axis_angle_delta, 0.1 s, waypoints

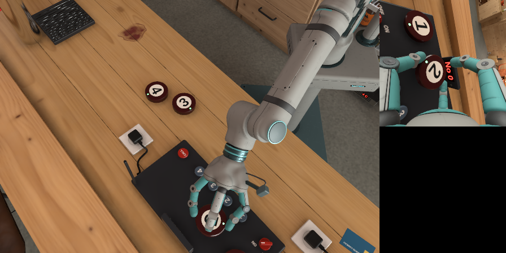R 730 -416 109, 77 -24 -59, 2 -92 40, 72, tips 0 -53 179, 25 15 174, -48 30 179. Camera 896 -460 926, -48 -3 -88, -8 100 0

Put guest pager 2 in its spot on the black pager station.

position: 2.3 -0.3 -2.6; rotation: 0.03 -0.25 -0.97 1.4; gripper: 5.7; thumb: 0.1 1.9 -0.5; index: 0.0 0.0 0.0; middle: 1.8 -2.4 -0.7
